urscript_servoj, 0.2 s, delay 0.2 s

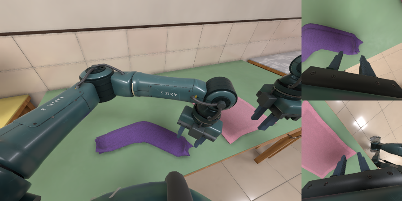R joints 99 63 -92 106 -84 95 -50, 438 -309 952, -1 0 -100, -100 -5 1, 34. L joints 88 -1 -87 94 -93 100 -104, 357 -72 904, 3 13 -99, -32 -94 -13, 52. Torso joints 334. Base. Camera 113 15 1271, 75 14 -65, 18 -98 0
servoj([1.7348, 1.1013, -1.6115, 1.8418, -1.4647, 1.6567, -0.8800]) # right
rq_move(176) # right
servoj([1.5288, -0.0227, -1.5263, 1.6461, -1.6313, 1.7476, -1.8100]) # left
rq_move(134) # left
set_torso([0.334])
set_base([0.000, 0.000, 0.0000])

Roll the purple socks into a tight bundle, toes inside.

servoj([1.7373, 1.1039, -1.6117, 1.8270, -1.4725, 1.6653, -0.8584]) # right
servoj([1.5318, -0.0603, -1.5303, 1.5997, -1.6374, 1.7426, -1.8460]) # left
